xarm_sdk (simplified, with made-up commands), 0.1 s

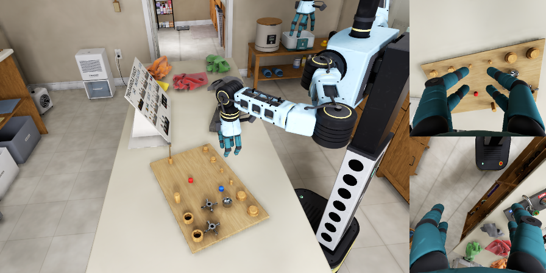R 363 -192 369, 0 0 -100, 0 100 0, 112, tips 19 -66 131, 19 66 131, -19 66 131, -19 -66 131. L 218 502 147, 0 -1 -100, -85 53 -1, 30, tips 19 23 131, 19 -23 131, -19 -23 131, -19 24 131. Base. Camera -259 1073 767, 58 -55 -61, -71 -70 -4
right.set_servo_cartesian([362.7, -192.4, 368.5, 179.9, -0.1, -180.0])
right.set_gripper_position(850)
right.move_thumb(18.6, -65.9, 131.1)
right.move_index(18.6, 65.7, 131.2)
right.move_middle(-18.6, 65.7, 131.2)
right.move_ring(-18.6, -65.7, 131.2)
left.set_servo_cartesian([218.3, 502.2, 146.8, -179.5, -0.3, -121.8])
left.set_gripper_position(226)
left.move_thumb(18.8, 23.0, 131.4)
left.move_index(18.6, -22.8, 131.3)
left.move_middle(-18.6, -23.5, 131.2)
left.move_ring(-18.6, 23.6, 131.2)
base.move(0.0, 0.0, 0.0)

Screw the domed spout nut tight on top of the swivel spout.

right.set_servo_cartesian([362.7, -192.5, 368.5, 180.0, -0.1, -180.0])
left.set_servo_cartesian([168.2, 563.1, 144.2, -179.8, 0.1, -116.8])
left.move_index(18.6, -23.0, 130.5)
left.move_middle(-18.6, -22.8, 130.5)
left.move_ring(-18.6, 23.5, 131.3)
base.move(0.0, -0.1, 0.0)
